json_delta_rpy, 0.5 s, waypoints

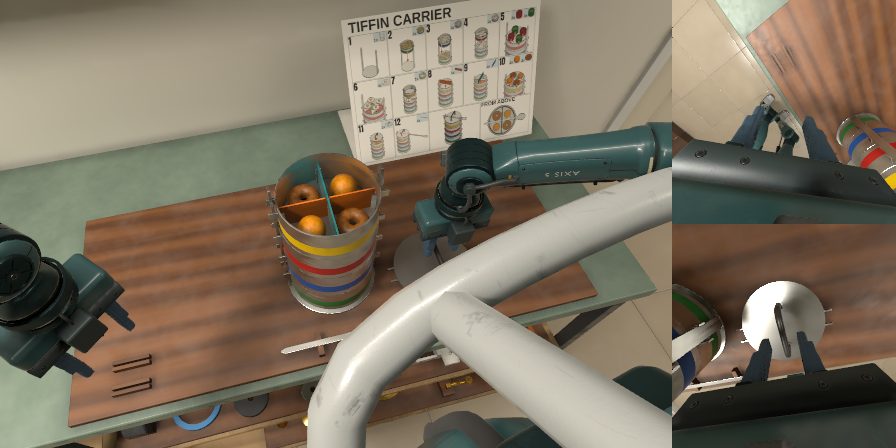R 437 -199 89, 0 0 -100, -11 -99 0, 36. L 389 308 238, 0 0 -100, 61 -79 0, 55. Base. Camera 129 99 748, 52 -18 -83, -35 -94 -2

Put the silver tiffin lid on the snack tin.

{"right": {"position": {"x": -2.1, "y": 1.2, "z": -25.7}, "rotation": {"roll": -0.1, "pitch": 0.2, "yaw": 0.0}, "grip": 0.00}, "left": {"position": {"x": 0.2, "y": -0.2, "z": 0.2}}, "base": {"forward": -0.2, "left": -0.2, "turn_left": 0.0}}
